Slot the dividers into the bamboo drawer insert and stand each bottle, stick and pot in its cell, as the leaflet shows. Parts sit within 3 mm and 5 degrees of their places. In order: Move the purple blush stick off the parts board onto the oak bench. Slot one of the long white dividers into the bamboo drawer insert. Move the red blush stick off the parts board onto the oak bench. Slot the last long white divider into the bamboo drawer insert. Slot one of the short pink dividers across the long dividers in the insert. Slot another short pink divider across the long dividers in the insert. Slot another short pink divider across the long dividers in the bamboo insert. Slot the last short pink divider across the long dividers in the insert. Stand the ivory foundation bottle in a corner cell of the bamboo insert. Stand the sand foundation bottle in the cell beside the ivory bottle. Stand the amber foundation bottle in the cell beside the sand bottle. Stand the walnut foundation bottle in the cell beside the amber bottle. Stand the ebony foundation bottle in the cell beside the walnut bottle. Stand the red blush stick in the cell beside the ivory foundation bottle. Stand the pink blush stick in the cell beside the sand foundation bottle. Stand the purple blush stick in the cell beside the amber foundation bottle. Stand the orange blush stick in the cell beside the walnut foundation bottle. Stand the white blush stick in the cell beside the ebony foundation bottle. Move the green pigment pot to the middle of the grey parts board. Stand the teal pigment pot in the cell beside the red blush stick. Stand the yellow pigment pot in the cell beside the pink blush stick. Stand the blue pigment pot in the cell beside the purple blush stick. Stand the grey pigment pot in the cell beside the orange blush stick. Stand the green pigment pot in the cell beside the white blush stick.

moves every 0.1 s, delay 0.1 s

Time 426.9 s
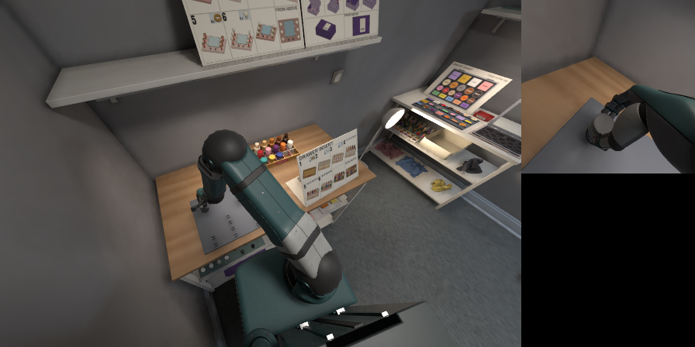C551 R423698358479597487449500586038t515518625i524571626m506572626e478567318 E484551

Rt501514498m500495498
Ri499495499
R501494501t501513497i499494498m500494498
R504483502500501500500i499493498m500493498
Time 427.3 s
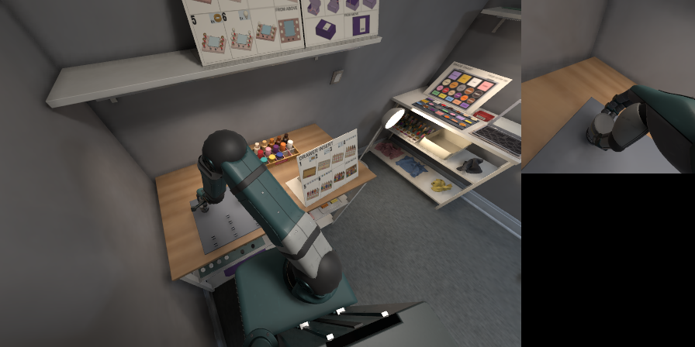C551 R423698358479597487449500586036t515520624i524571626m507572625e478567318 E484551

R513477510500503500500
R526478521500507500500
R537484529500510500500t501514498
R541490533500511500500
